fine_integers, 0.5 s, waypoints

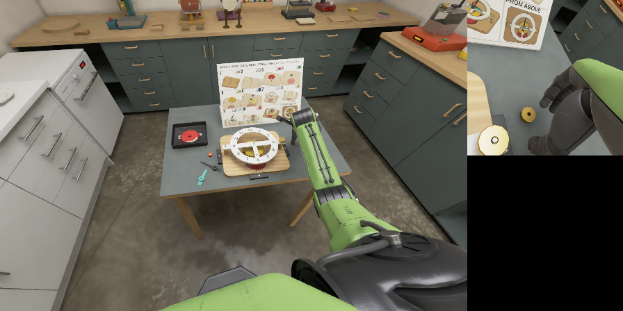R 589 -444 64, -1 0 -100, 63 -78 -1, 42, tips 15 18 124, 21 75 125, 4 76 125, -12 77 122. Base. Camera 122 -21 669, 59 -17 -79, -27 -96 0
58906,-44357,6386,-29560,-10518,68,4232,1526,1820,12418,2064,7477,12518,380,7628,12510,-1221,7744,12169,0,0,0

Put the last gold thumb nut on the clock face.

60514,-45650,4846,-29512,-10792,-44,4418,1529,1716,12408,2065,7633,12504,380,7660,12494,-1225,7812,12166,1,0,-1
